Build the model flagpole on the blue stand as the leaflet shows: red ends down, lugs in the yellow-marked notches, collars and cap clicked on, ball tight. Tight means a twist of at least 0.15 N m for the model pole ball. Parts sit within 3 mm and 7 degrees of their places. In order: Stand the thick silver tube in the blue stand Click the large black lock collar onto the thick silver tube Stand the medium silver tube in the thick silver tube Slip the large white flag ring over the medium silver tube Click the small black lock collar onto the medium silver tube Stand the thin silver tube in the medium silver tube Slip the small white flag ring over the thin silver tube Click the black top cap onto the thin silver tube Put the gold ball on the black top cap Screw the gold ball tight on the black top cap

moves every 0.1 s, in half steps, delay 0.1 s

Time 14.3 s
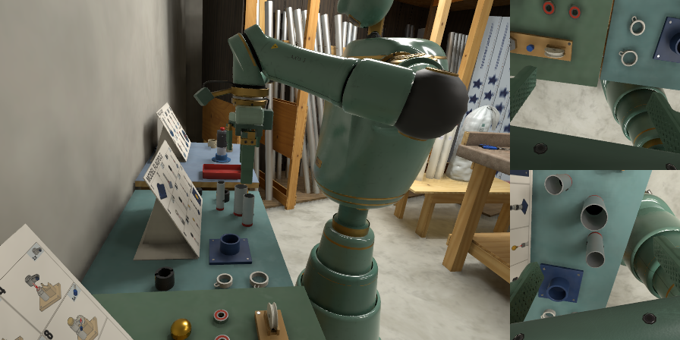C519 R496575524500600500583500556110e516508592 L501550391500600500493500600110e560510353

R502540500e494546502 L500540500e496538498
R502540500e494546504 L502540500e496538498
R500538500e494546504 L502538500e496538498
R500540500e494548504 L500540500e496540498
R500538502e494546504 L500538500e496536498
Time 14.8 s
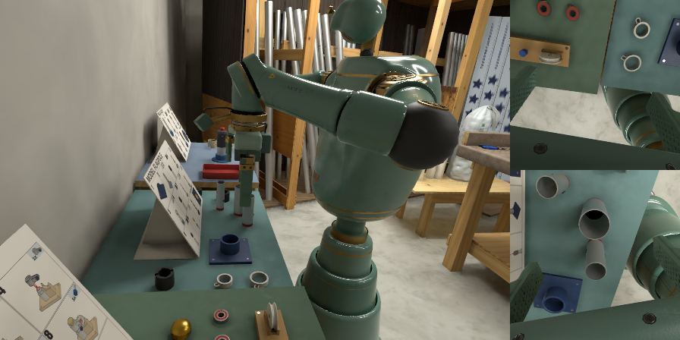C519 R495587524500600500583500556110e515521593 L501563391500600500493500600110e560520352

R502540502e492546504 L502538500e496536496
R502544500e492552504 L502542500e496542496
R500544498e492554502 L500544500e494544496
R500540500e492550502 L500540500e496540496
R502536500e492548504 L502536500e496538496
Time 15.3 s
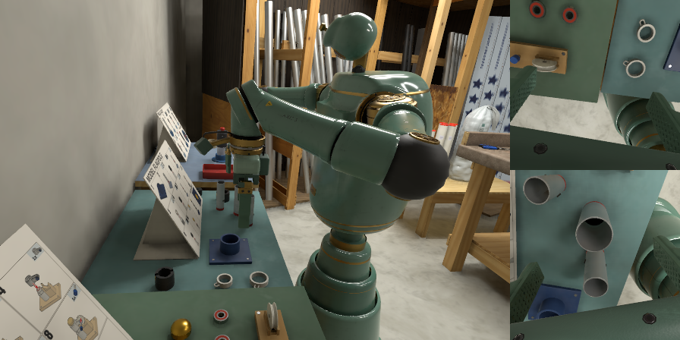C519 R495599524500600500583500556110e513534594 L501574391500600500493500600110e559531351

R502532500e492548504 L502532500e496538496
R500526500e492542504 L502526500e494534496
R500518500e494532502 L502518500e496522498
R502508500e498520502 Le498510498
L502502500
